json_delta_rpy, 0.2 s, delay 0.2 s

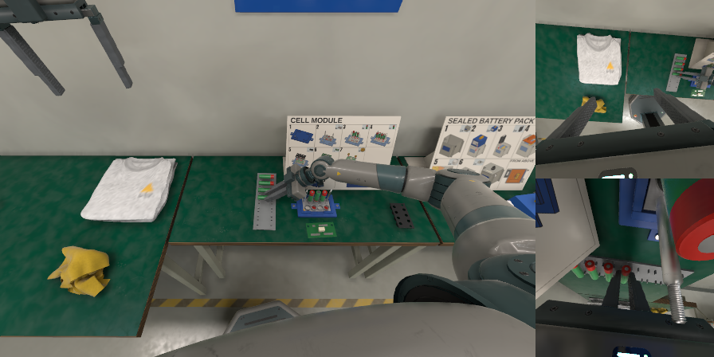R 571 -118 825, 17 68 -71, -97 25 0, 16. L 637 258 1300, 0 0 -100, 0 -100 0, 128. Base. Camera 129 -17 1533, 59 -13 -79, -22 -98 0

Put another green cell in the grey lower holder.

{"right": {"position": {"x": -1.8, "y": -3.7, "z": 24.6}, "rotation": {"roll": -0.7, "pitch": -2.7, "yaw": 3.2}, "grip": 0.00}}
